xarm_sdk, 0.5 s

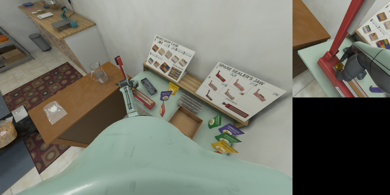R 697 57 836, -1 -1 -100, 90 -44 0, 26, tips 20 25 148, 20 87 150, 8 52 89, -13 48 79. Camera 98 -8 1644, 51 -6 -86, -12 -99 0
arm.set_servo_cartesian([696.6, 57.4, 836.1, -179.8, 0.6, 63.6])
arm.set_gripper_position(189)
arm.move_thumb(19.5, 25.1, 148.4)
arm.move_index(19.7, 87.5, 149.9)
arm.move_middle(8.3, 52.2, 88.9)
arm.move_ring(-13.2, 48.3, 79.3)

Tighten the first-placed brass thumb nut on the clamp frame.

arm.set_servo_cartesian([697.6, 56.6, 836.7, -179.9, -0.1, 82.4])
arm.move_thumb(19.7, 25.3, 148.4)
arm.move_index(19.5, 88.0, 149.8)
arm.move_middle(8.3, 52.7, 88.6)
arm.move_ring(-13.2, 48.3, 79.1)
